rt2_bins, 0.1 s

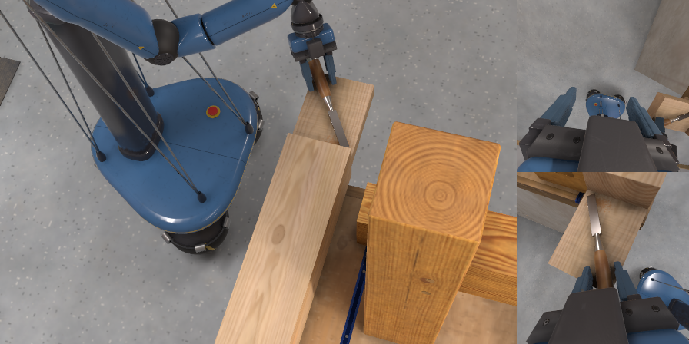R 547 -65 112, 31 -47 -83, -84 -55 0, 42. L 681 216 252, 6 -1 -100, 7 -100 1, 94. Camera 845 -907 1637, -22 35 -91, 95 30 -11

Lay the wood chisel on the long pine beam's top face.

0 128 128 128 128 128 128 217 128 128 128 128 128 128 0
